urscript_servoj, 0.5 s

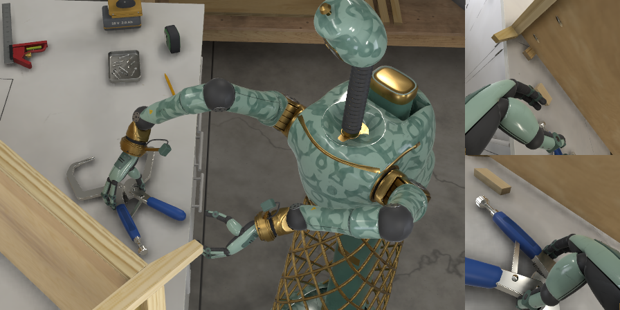R joints 133 6 -46 95 -94 50 98, 442 -339 17, 0 22 -97, 99 -14 -3, 68, tips 13 -1 104, 18 80 106, 3 80 105. L joints 131 23 55 120 -157 -36 -126, 445 -62 153, 34 -94 0, -75 -26 61, 53, tips 13 -7 105, 17 -72 105, 4 -72 105. Torso joints 647. Camera 1119 679 1450, -49 -48 -73, -72 70 2
servoj([2.3190, 0.0963, -0.7960, 1.6616, -1.6394, 0.8764, 1.7045]) # right
rq_move(40) # right
set_thumb([0.013, -0.001, 0.104]) # right
set_index([0.018, 0.080, 0.106]) # right
set_middle([0.003, 0.080, 0.105]) # right
servoj([2.2915, 0.3928, 0.9612, 2.1002, -2.7364, -0.6249, -2.1991]) # left
rq_move(88) # left
set_thumb([0.013, -0.007, 0.105]) # left
set_index([0.017, -0.072, 0.105]) # left
set_middle([0.004, -0.072, 0.105]) # left
set_torso([0.647])

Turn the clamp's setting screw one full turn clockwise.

servoj([2.3202, 0.0945, -0.8013, 1.6558, -1.6481, 0.8814, 1.7172]) # right
rq_move(87) # right
set_thumb([0.016, 0.035, 0.100]) # right
set_index([0.018, 0.055, 0.105]) # right
set_middle([0.003, 0.068, 0.104]) # right
servoj([2.2924, 0.3908, 0.9603, 2.0936, -2.7342, -0.6203, -2.2001]) # left
rq_move(87) # left
set_thumb([0.013, -0.006, 0.105]) # left
